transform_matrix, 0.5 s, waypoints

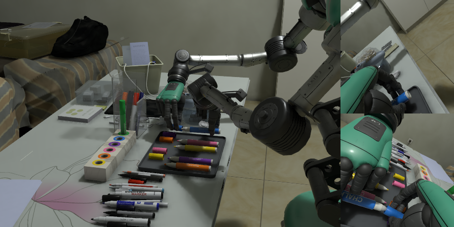R 575 -164 498, -9 20 -98, 28 94 17, 12, tips 14 34 125, 23 60 126, 6 61 125, -10 42 56, -22 42 51. L 461 -149 497, -1 -17 -99, 9 98 -17, 11, tips 15 -34 124, 23 -60 125, 6 -60 125, -10 -43 56, -22 -42 51. Base. Camera 415 1120 1016, 13 -93 -35, -99 -14 0
right matrix: -0.955 0.283 -0.086 0.575 0.261 0.944 0.199 -0.164 0.137 0.168 -0.976 0.498; gripper: 0.012; thumb: 0.014 0.034 0.125; index: 0.023 0.060 0.126; middle: 0.006 0.061 0.125; ring: -0.010 0.042 0.056; little: -0.022 0.042 0.051
left matrix: -0.996 0.087 -0.015 0.461 0.088 0.981 -0.171 -0.149 0.000 -0.171 -0.985 0.497; gripper: 0.011; thumb: 0.015 -0.034 0.124; index: 0.023 -0.060 0.125; middle: 0.006 -0.060 0.125; ring: -0.010 -0.043 0.056; little: -0.022 -0.042 0.051
base: 0.000 0.000 0.000

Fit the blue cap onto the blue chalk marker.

right matrix: -0.958 0.274 -0.089 0.566 0.253 0.947 0.199 -0.163 0.139 0.168 -0.976 0.497; gripper: 0.000; thumb: 0.016 0.051 0.119; index: 0.022 0.049 0.122; middle: 0.006 0.053 0.122
left matrix: -0.996 0.087 -0.015 0.461 0.088 0.981 -0.171 -0.149 -0.001 -0.171 -0.985 0.498; gripper: 0.000; thumb: 0.017 -0.050 0.118; index: 0.022 -0.051 0.122; middle: 0.005 -0.051 0.121; ring: -0.010 -0.042 0.056; little: -0.021 -0.042 0.051
